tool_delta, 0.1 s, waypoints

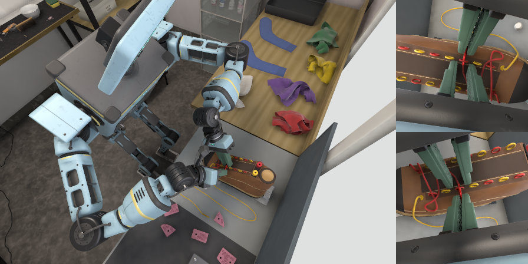R 64 753 247, 71 65 28, 69 -58 -42, 3. L 81 746 284, 37 79 -49, -69 59 43, 17. Base. Camera 876, -4 87 49, 100 4 0

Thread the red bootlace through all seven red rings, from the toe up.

R478503483499500501497 L503500488500500500500
